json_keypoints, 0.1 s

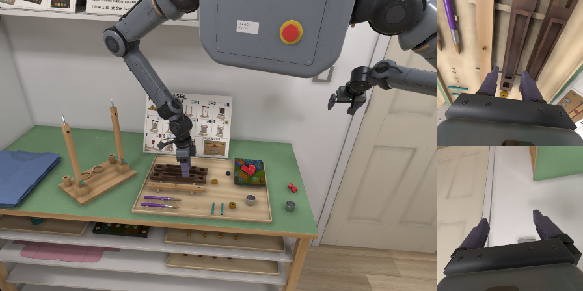R 480 -231 1134, 64 11 -76, -28 96 -9, 94. L 127 309 867, 3 -9 -99, 94 33 0, 48. Base. Camera -740 -154 1593, 80 30 -52, 38 -92 5
{"right": {"points": [403.0, -244.5, 1225.1, 495.8, -285.2, 1139.2, 464.0, -176.2, 1128.8]}, "left": {"points": [123.4, 320.3, 986.1, 159.5, 320.0, 866.7, 95.5, 297.8, 866.6]}, "base": [0.0, 0.0, 0.000]}

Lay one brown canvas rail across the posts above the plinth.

{"right": {"points": [402.9, -244.9, 1225.2, 495.8, -285.6, 1139.4, 464.0, -176.6, 1129.0]}, "left": {"points": [122.5, 319.5, 969.8, 158.6, 319.1, 850.4, 94.5, 296.9, 850.4]}, "base": [-0.2, 0.1, 0.000]}
